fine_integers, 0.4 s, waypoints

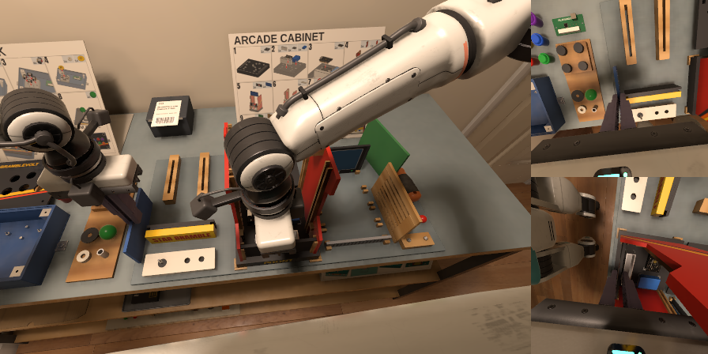R 308 -63 102, 0 -14 -99, 100 -3 0, 13. L 408 235 91, 0 0 -100, -3 -100 0, 5. Base. Head -8 54. Camera 143 -10 547, 58 -8 -81, -14 -99 0
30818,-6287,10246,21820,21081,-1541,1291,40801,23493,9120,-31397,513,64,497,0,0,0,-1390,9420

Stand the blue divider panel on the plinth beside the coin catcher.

30829,-7003,19575,21821,21074,-1562,1291,40367,21089,18282,-31251,2548,-38,40,3,2,2,-1396,9420
